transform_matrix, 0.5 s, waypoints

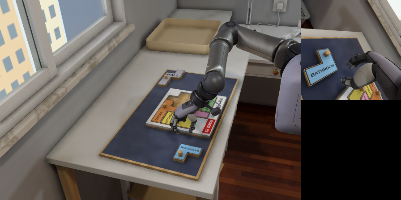R 410 51 75, 0 -1 -100, 94 33 0, 30, tips 12 19 104, 20 61 105, 5 61 105, -8 34 55. Base. Camera 152 914 786, 33 -77 -54, -93 -35 -7
matrix: -0.332 0.943 -0.002 0.410 0.943 0.332 -0.005 0.051 -0.004 -0.004 -1.000 0.075; gripper: 0.030; thumb: 0.012 0.019 0.104; index: 0.020 0.061 0.105; middle: 0.005 0.061 0.105; ring: -0.008 0.034 0.055
base: 0.000 0.000 0.000

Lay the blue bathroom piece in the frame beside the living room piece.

matrix: -0.499 0.866 0.003 0.405 0.866 0.499 -0.004 0.122 -0.005 0.001 -1.000 0.060; gripper: 0.029; index: 0.020 0.060 0.105; middle: 0.005 0.060 0.105; ring: -0.008 0.033 0.055
